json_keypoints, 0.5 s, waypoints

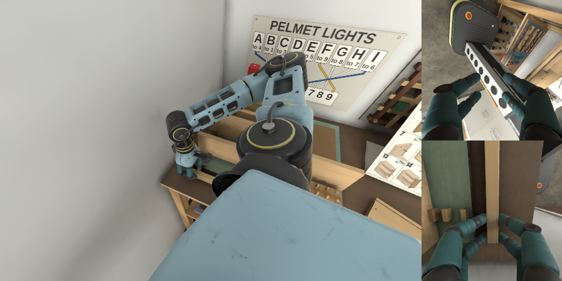R 294 -317 24, -11 0 -99, -6 100 1, 10, tips 19 -12 129, 19 15 130, -19 15 130, -19 -12 130. L 115 302 40, -28 -65 -71, 39 -75 54, 37, tips 19 27 131, 19 -26 131, -19 -27 131, -19 26 131. Base. Head -62 50. Camera 87 -68 576, 30 -57 -77, -88 -47 0
{"right": {"points": [306.5, -317.4, 143.5, 294.5, -332.1, 24.0, 292.6, -301.9, 24.4], "thumb": [18.9, -11.9, 129.3], "index": [18.6, 14.6, 130.5], "middle": [-18.6, 14.6, 130.3], "ring": [-18.6, -11.9, 130.0]}, "left": {"points": [149.5, 380.0, 124.7, 126.5, 280.8, 55.2, 104.5, 323.4, 24.8], "thumb": [18.7, 26.7, 131.4], "index": [18.6, -26.2, 130.8], "middle": [-18.6, -26.6, 131.0], "ring": [-18.6, 26.4, 131.0]}, "base": [0.0, 0.0, 0.000], "head": [-1.083, 0.873]}

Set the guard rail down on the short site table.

{"right": {"points": [306.3, -317.9, 143.2, 294.7, -341.1, 23.7, 291.7, -293.9, 24.2], "thumb": [18.9, -22.2, 130.4], "index": [18.6, 23.5, 130.9], "middle": [-18.6, 23.8, 131.0], "ring": [-18.6, -23.0, 130.8]}, "left": {"points": [149.4, 380.0, 124.7, 126.4, 280.8, 55.2, 104.4, 323.5, 24.8], "thumb": [18.7, 26.3, 130.6], "index": [18.6, -26.2, 130.7], "middle": [-18.6, -26.1, 130.7], "ring": [-18.6, 25.6, 131.1]}, "base": [-0.1, 0.0, 0.000]}
